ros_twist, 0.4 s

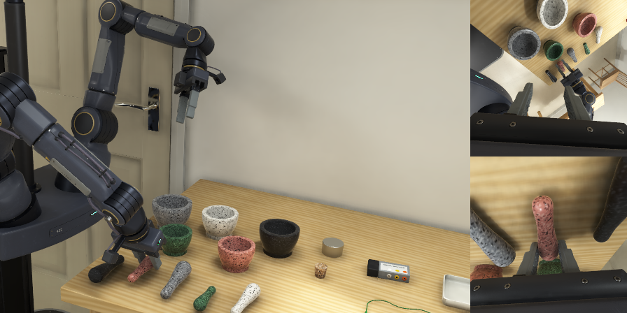R 507 -125 27, -4 51 -86, -100 -7 0, 30. L 408 163 302, 19 -56 -80, 77 -42 47, 49. Camera 1241 -1147 747, -43 84 -34, 88 48 6

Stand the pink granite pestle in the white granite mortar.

right_twist: {linear: {x: -0.006, y: 0.020, z: 0.101}, angular: {x: -0.28, y: -0.43, z: 0.79}}
right_gripper: {position: 0.000}
left_twist: {linear: {x: 0.026, y: -0.018, z: -0.012}, angular: {x: 0.08, y: 0.00, z: -0.08}}
left_gripper: {position: 0.049}
